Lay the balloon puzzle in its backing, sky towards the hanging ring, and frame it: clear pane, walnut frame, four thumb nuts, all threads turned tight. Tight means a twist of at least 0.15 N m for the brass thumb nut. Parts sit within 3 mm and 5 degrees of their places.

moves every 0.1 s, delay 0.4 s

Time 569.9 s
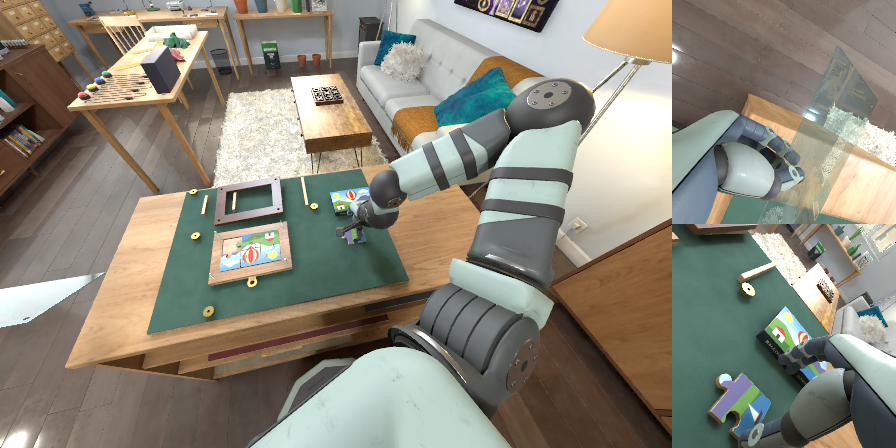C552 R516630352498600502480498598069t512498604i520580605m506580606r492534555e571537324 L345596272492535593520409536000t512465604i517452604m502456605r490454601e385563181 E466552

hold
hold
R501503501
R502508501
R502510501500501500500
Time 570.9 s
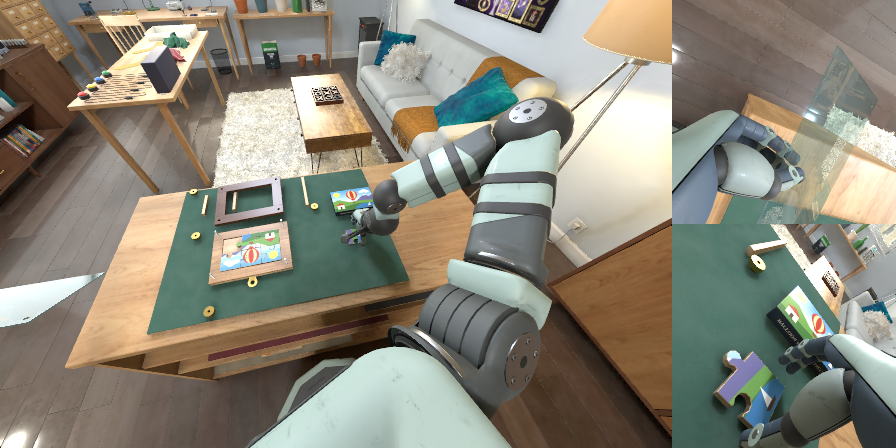C552 R518639353500600501481499598069t512498604i520580605m506580606r492534555e571542328 L345596272492535593520409536000t512465604i517452604m502456605r490454601e385563181 E466552

R501501499 Lt497487494i500505498m501507496
Rt501501500i500499500m500499500
Rt501504500i500496500m500496500
Rt500508500i500492500m500492500
Rt500510500i500490500m500489500
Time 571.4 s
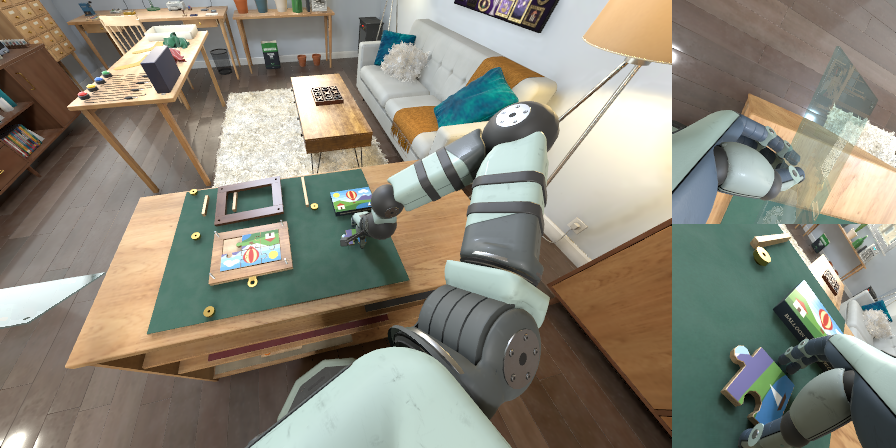C552 R518643353500600501481499598069t512498604i520580605m506580605r492534555e569544329 L345596272492535593520409536000t512465604i517452604m502456605r490454601e385563181 E466552

Rt500502500i500499500m500498500
Rt500507500i500498500m500498500r500500499
Rt501511500i500496500m500496500r500500497
hold
hold
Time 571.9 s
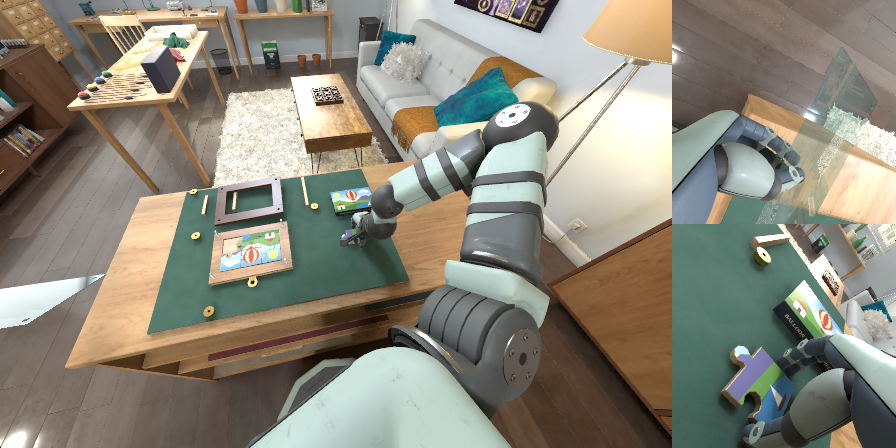C552 R518643353500600501481499598058t512503604i520573605m506575605r492534555e569544329 L345596272492535593520409536000t512466604i517453604m502456605r490454601e385563181 E466552

Rt501510500i499495500m500496500r500500498
Rr500500498
Rr500500498
R501496499r500500498
R501488499
R498478499t500509499r500501498
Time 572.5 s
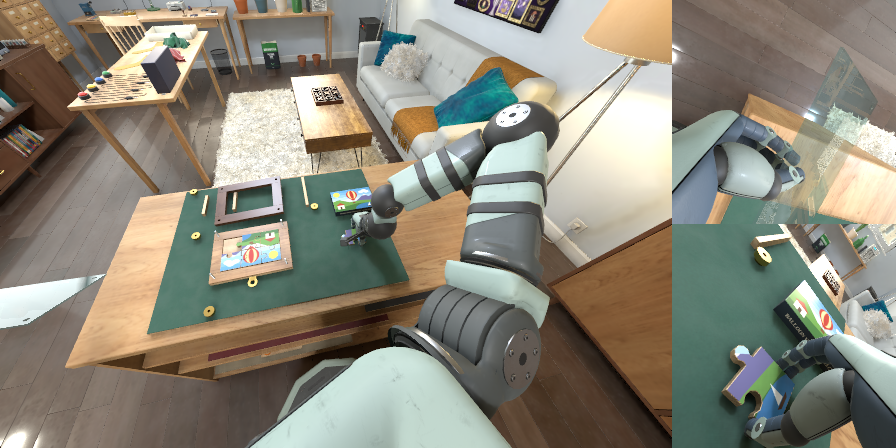C552 R518643353500600501481499598052t512507605i520571605m506572605r492534551e569544330 L345596272492535593520409536000t512466604i517453604m502456605r490454601e385563182 E466552

R495469499e501483491
R485467497503495500500e495481492
R474470496506489500500
R462478495509482500500r500501499
R452486494512477501500
R448492493513474503500
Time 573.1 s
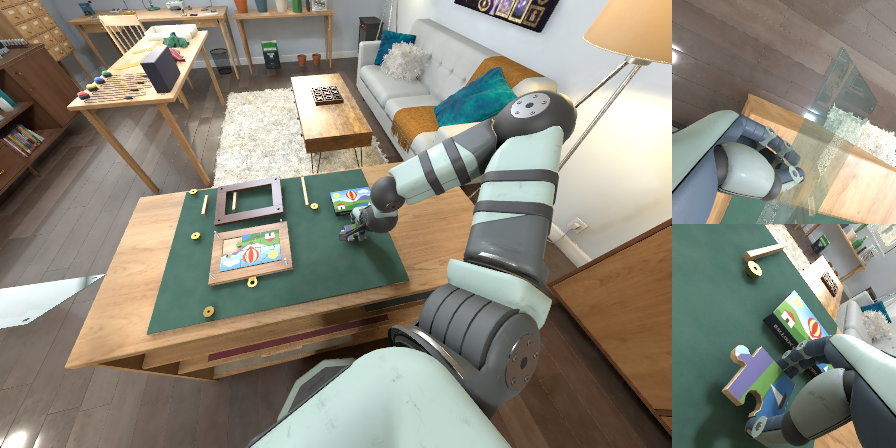C552 R517634352500600501481499598051t512508604i520571606m506572605r492534549e570539326 L345596272492535593520409536000t512466604i517453604m502456605r490454601e385563181 E466552

R448494493513473505500
R449495493510473505500
R450495494507474505500
R449496496504474504500
R448498496502473502500
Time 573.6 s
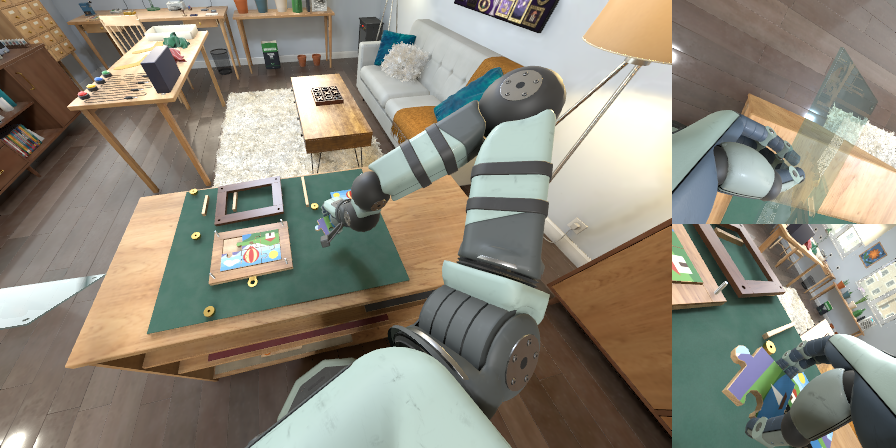C552 R495624350495598518449482584051t512508604i520571606m506572605r492536547e560534327 L345596272492535593520409536000t512466604i517453604m502456605r490454601e385563182 E466552

R446500496499472499500
R447502496496473496500e463506507
R447504496495473493500
R447505497495473490500
R448506497495474488500
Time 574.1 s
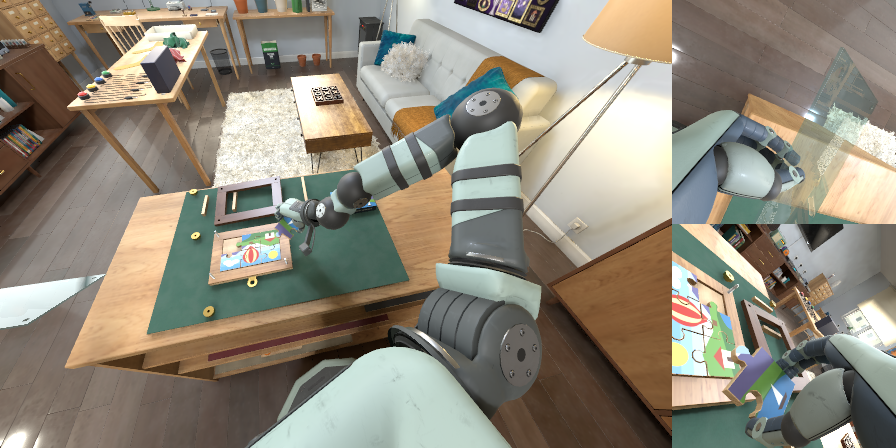C552 R466622348478595523417470547051t512508604i520571606m506572605r492536547e554542332 L345596272492535593520409536000t512466604i517453604m502456605r490454601e385563181 E466552

R449507495496475487500
R458510495497480489500
R470515497499485493500
R484520499500491496500
R495521500500497499500
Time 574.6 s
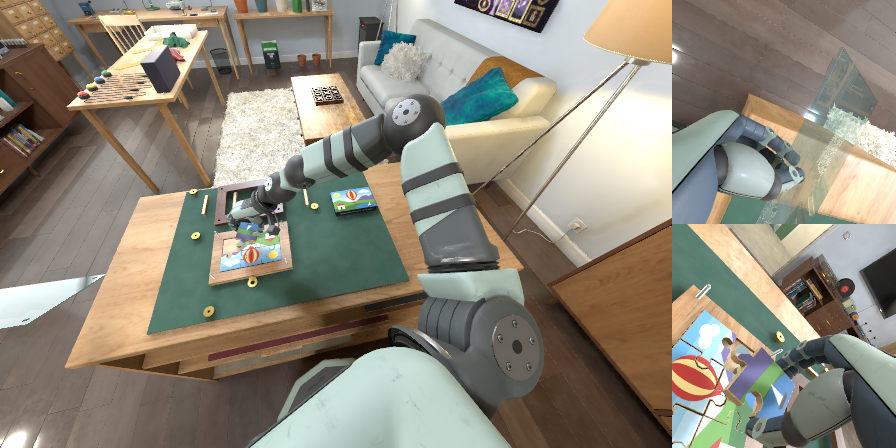C552 R437625345487599505401487502051t512508604i520571606m506572605r492536547e527544333 L345596272492535593520409536000t512466604i517453604m502456605r490454601e385563181 E466552

R501515500
hold
hold
hold
hold
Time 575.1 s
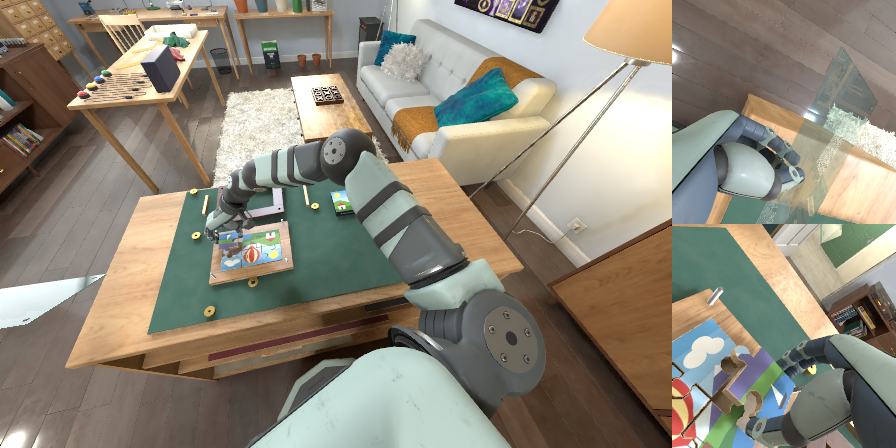C552 R423634344499600500402500478051t512508604i520571606m506572605r492536547e506554328 L346596272492535593520409536000t512466604i517453604m502456605r490454601e386563181 E466552

R502502501500501500500
R502504502
R501503502500501500500
hold
hold
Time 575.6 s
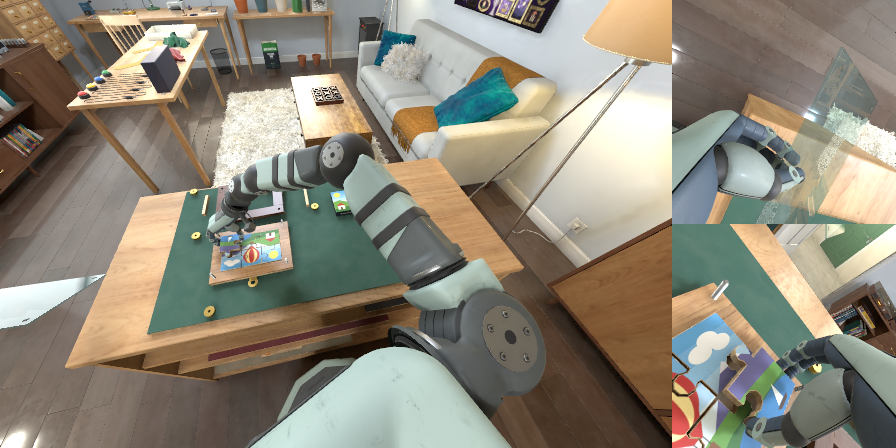C552 R422636344499600500402499478051t512508604i520571606m506572605r492536547e506556328 L346596272492535593520409536000t512466604i517453604m502456605r490454601e386563181 E466552

R502499499
hold
R502499500
hold
R502500500
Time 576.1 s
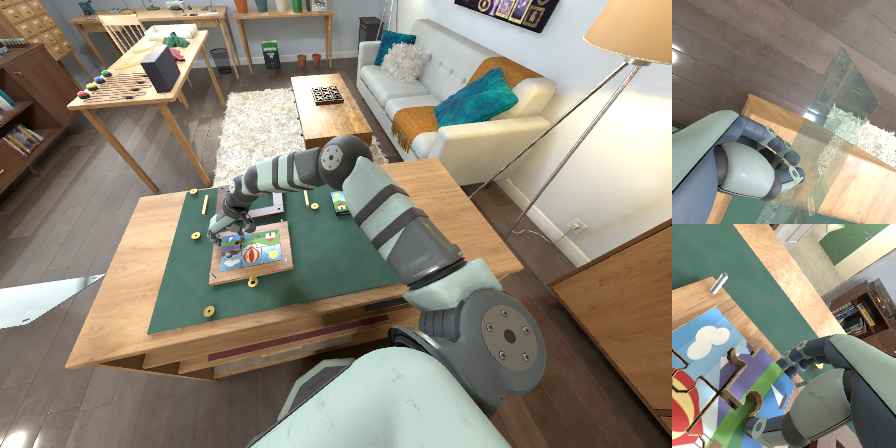C552 R422637345499600500402500480051t512508604i520571606m506572605r492536547e505557328 L346596272492535593520409536000t512466604i517453604m502456605r490454601e386563181 E466552

Lt497486494m502507497
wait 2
Rt500504500i500497500m500498500
Rt499500500i500499500m500499500
Rt500499500i500501500m500501500
hold
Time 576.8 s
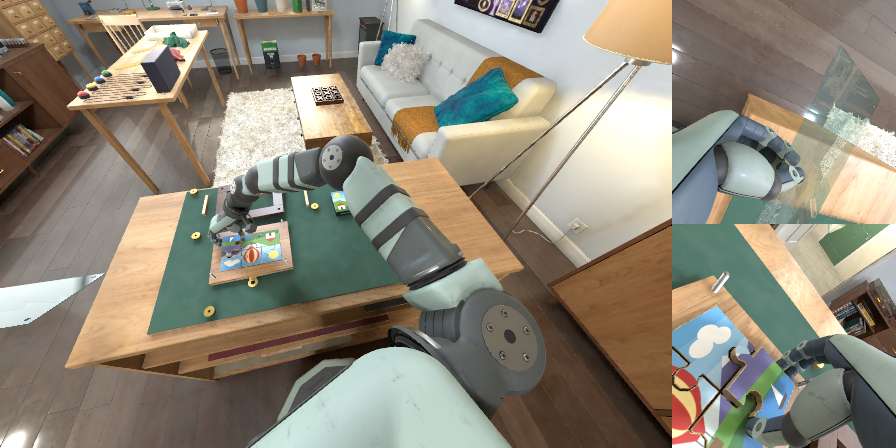C552 R423637345499600500402499480051t512508604i520571606m506572605r492536547e506557328 L346596272492535593520409536000t512466604i517453604m503456605r490454601e386563181 E466552

Rt501500500i500502500m500502500
Rt500499500i500502500m500502500
Rt500495500i500505500m500505500
Rm500504500r500499504
Ri500502500r500498505
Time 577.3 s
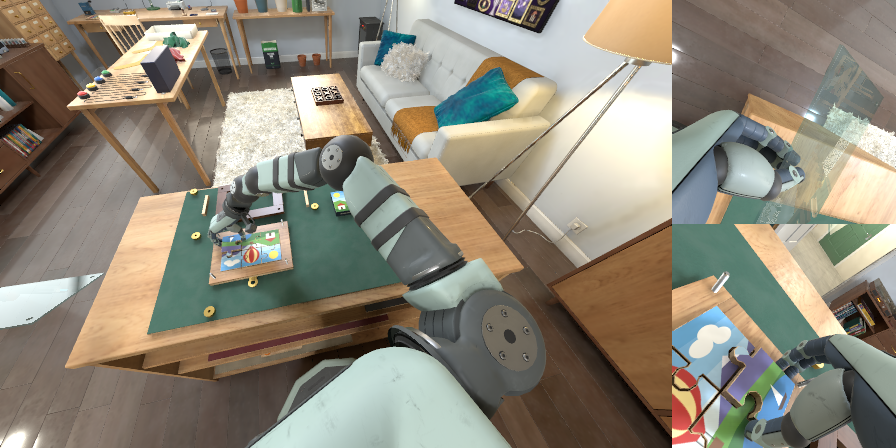C552 R423637345499600500402499480054t512506604i520572606m506573606r492536547e506557328 L346596272492535593520409536000t512466604i517453604m504456605r490454601e386563181 E466552

Rr500498505 Lt498485494i500503499m500508496
Rt501500500r500499504
Rr500500503
hold
hold
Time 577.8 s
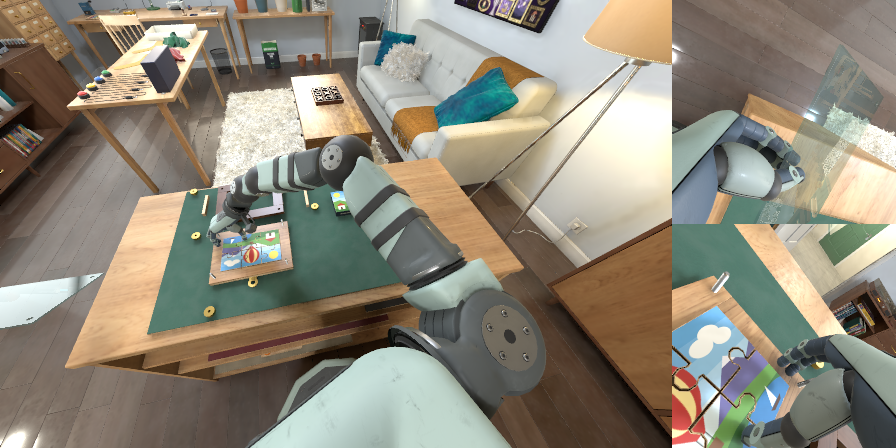C552 R423637345499600500402499480063t512502604i520577606m506577606r492534550e506557328 L346596272492535593520409536000t512466604i517453604m504456605r490454601e386563181 E466552

R502489499r500500501 L519498509502500500500
R503477499 L537497518504500500500
R508470500 L545496521504500501500
R515470502501501500500 L545496521504500501500
R529475505501506501500e530479507 L544497522504500500500
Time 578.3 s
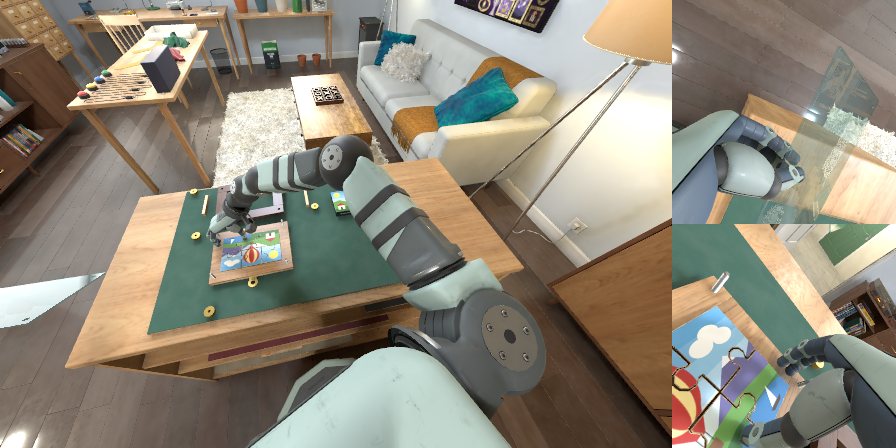C552 R423637345499600500402499480063t513501604i520577606m506577606r492534555e506557328 L346596272492535593520409536000t512465604i517452604m503456605r490454601e386563181 E466552

R542483506501510503500 L543498522504500500500
R551490508502513504500 L543498522504500501500
R554492508502514504500 L544499522504500501500
R554494507503514504500 L543501521504500500500
R553494507503514503500 L541503520505501500500
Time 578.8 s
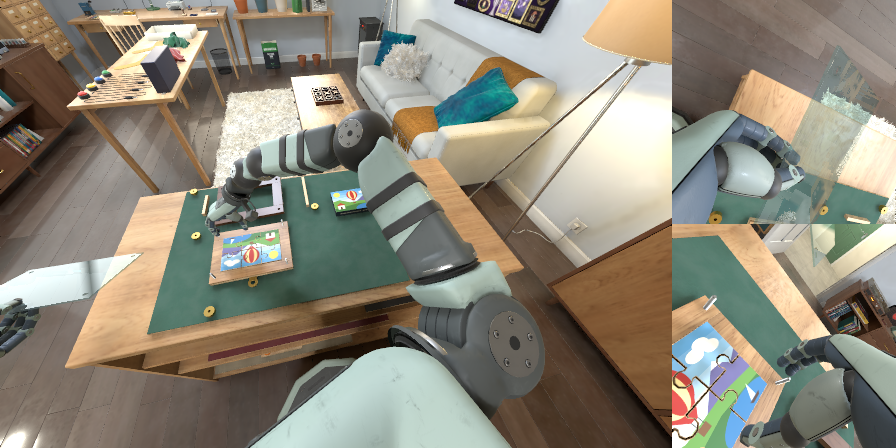C552 R429624346499600502401499483063t513501604i520577606m506577606r492534555e514546329 L367595283491528596520407529000t512465604i517452604m503456605r490454601e385562183 E466552

R553494508503515503500 L540505519504501500500e497494532
R553494508503515503500 L540506520504500500500
R553494508503514503500e554505491 L539508520504500501500
R553494508503514503500 L538509519504500501500
R553494507504514502500 L538511519504500500500
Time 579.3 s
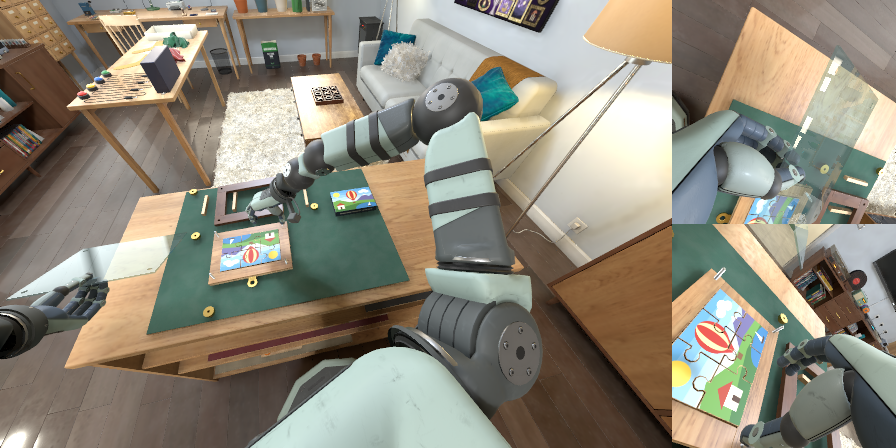C552 R456620350492599507401491509063t513501604i520577606m506577606r492534555e543537331 L389596294492521597521405522000t512465604i517452604m503456605r490454601e383557194 E466552

R553493507504515502500 L538512518504500500500
R552493507504515502500e555528477 L537513517504500501500
R552493507504514502500e554550476 L536514518504500501500
R549494507504513501500e546569477 L534513517503500500500
R545495506504512501500e531581479 L532511515503500500500e525495544
